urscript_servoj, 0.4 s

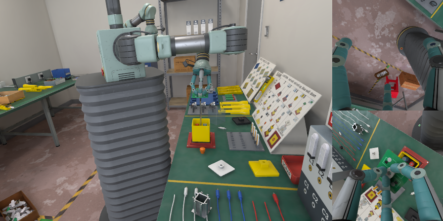R joints 91 28 -96 117 -130 146 152, 336 -190 260, -34 -44 -83, 39 74 -55, 12, tips 0 -10 144, 15 6 146, -14 4 146. L joints 150 82 -116 116 -136 158 -91, 304 451 432, 0 0 -100, 50 -87 0, 142, tips 0 82 147, 71 -41 147, -71 -41 147. Torso joints 433. Base. Camera -86 -995 532, 27 89 -37, 94 -32 -8
servoj([1.5951, 0.4932, -1.6713, 2.0429, -2.2618, 2.5543, 2.6567]) # right
rq_move(234) # right
set_thumb([0.000, -0.010, 0.144]) # right
set_index([0.015, 0.006, 0.146]) # right
set_middle([-0.014, 0.004, 0.146]) # right
servoj([2.6219, 1.4392, -2.0258, 2.0305, -2.3688, 2.7497, -1.5858]) # left
rq_move(0) # left
set_thumb([0.000, 0.082, 0.147]) # left
set_index([0.071, -0.041, 0.147]) # left
set_middle([-0.071, -0.041, 0.147]) # left
set_torso([0.433])
set_base([0.000, 0.000, 0.0000])

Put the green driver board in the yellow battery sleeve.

servoj([1.5808, 0.4911, -1.6728, 2.0419, -2.2685, 2.5460, 2.6652]) # right
rq_move(255) # right
set_thumb([0.000, -0.011, 0.144]) # right
set_index([0.007, 0.004, 0.143]) # right
set_middle([-0.007, 0.004, 0.143]) # right
servoj([2.6227, 1.4396, -2.0261, 2.0308, -2.3699, 2.7507, -1.5869]) # left
set_base([0.000, 0.000, 0.0006])
